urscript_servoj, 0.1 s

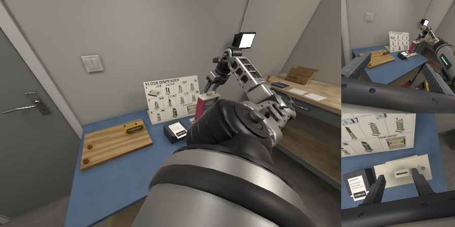R joints 118 127 -84 82 -108 93 -10, 116 -740 270, 29 -24 -93, -64 -77 0, 55. L joints 41 55 6 102 -44 89 -32, 375 246 496, 7 -98 -16, -99 -8 7, 110. Torso joints 471. Base. Head -66 37. Camera 75 -80 558, 33 -73 -60, -91 -41 0
servoj([2.0514, 2.2150, -1.4643, 1.4238, -1.8820, 1.6237, -0.1825]) # right
rq_move(127) # right
servoj([0.7143, 0.9516, 0.1077, 1.7778, -0.7734, 1.5538, -0.5593]) # left
rq_move(0) # left
set_torso([0.471])
set_base([0.000, 0.000, 0.0000])
set_head([-1.1499, 0.6428])

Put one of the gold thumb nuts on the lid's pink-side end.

servoj([2.0404, 2.2216, -1.4631, 1.5771, -1.8665, 1.6531, -0.0415]) # right
set_base([0.000, 0.000, 0.0001])
set_head([-1.1474, 0.6422])
